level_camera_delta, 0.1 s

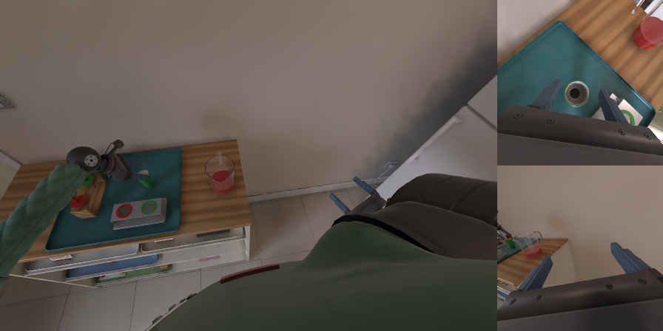R 352 649 361, -54 7 84, 84 -6 54, 110. L -449 705 473, 41 84 36, 66 0 -75, 72. Base. Camera 824, 0 81 58, 100 0 0

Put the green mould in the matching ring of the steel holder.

R500500500500500500500 L501527505 B500500500
